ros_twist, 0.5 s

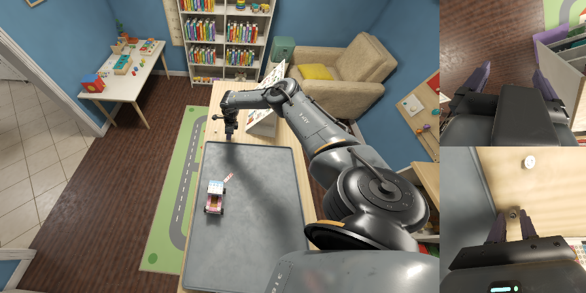R 490 -566 37, 0 0 -100, 50 -87 0, 31. L 207 611 97, 0 0 -100, 0 -100 0, 94. Base. Head -55 58. Camera 200 -57 832, 31 -44 -84, -82 -58 0

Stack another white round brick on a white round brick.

right_twist: {linear: {x: 0.000, y: 0.000, z: -0.036}, angular: {x: 0.00, y: 0.00, z: 0.02}}
right_gripper: {position: 0.000}
left_twist: {linear: {x: 0.000, y: 0.000, z: 0.000}, angular: {x: 0.00, y: 0.00, z: 0.00}}
left_gripper: {position: 0.094}
cmd_vel: {linear: {x: 0.000, y: 0.000}, angular: {z: 0.000}}
head: {pan: 0.00, tilt: 0.00}
